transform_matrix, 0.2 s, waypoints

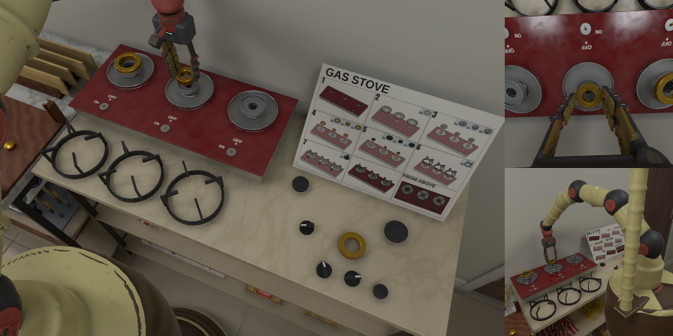R 744 148 1014, 0 -1 -100, 1 100 -1, 54. Base. Camera 111 -328 1790, 46 20 -87, 38 -92 -1
matrix: -1.000 0.010 -0.002 0.744 0.010 1.000 -0.007 0.148 0.002 -0.007 -1.000 1.014; gripper: 0.054
base: 0.000 0.000 0.000

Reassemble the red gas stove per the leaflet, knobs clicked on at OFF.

matrix: -1.000 0.010 0.000 0.744 0.010 1.000 -0.002 0.147 0.000 -0.002 -1.000 1.012; gripper: 0.044
